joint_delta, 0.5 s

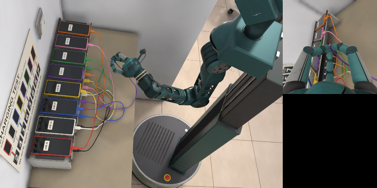R joints -31 -15 131 -88 -47 -111, 476 27 168, 87 -28 -40, -38 13 -92, 7, tips 0 -8 149, 12 7 151, -12 7 151. Torso joints 663. Base. Camera 205 733 1228, 7 -49 -87, -89 -41 17

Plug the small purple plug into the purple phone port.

R647495447529891619493t500500499i493495496m507495496 B500500500
